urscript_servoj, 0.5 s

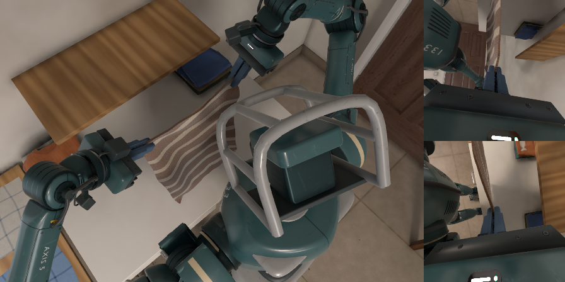R joints 123 45 -63 112 131 -98 -7, 289 -107 1314, 14 40 -91, 99 1 15, 3. L joints 135 72 -87 121 -32 70 149, 290 142 1310, 10 -79 -61, 99 2 13, 3. Torso joints 422. Base. Camera 2 221 1891, 32 -29 -90, -66 -75 1
servoj([2.1553, 0.7884, -1.0995, 1.9583, 2.2930, -1.7048, -0.1205]) # right
rq_move(248) # right
servoj([2.3570, 1.2634, -1.5230, 2.1180, -0.5516, 1.2289, 2.6044]) # left
rq_move(249) # left
set_torso([0.422])
set_base([0.000, 0.000, 0.0000])

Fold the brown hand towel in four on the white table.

servoj([2.1553, 0.7881, -1.0990, 1.9581, 2.2931, -1.7049, -0.1219]) # right
rq_move(255) # right
servoj([2.3563, 1.2634, -1.5227, 2.1171, -0.5501, 1.2300, 2.6018]) # left
rq_move(255) # left
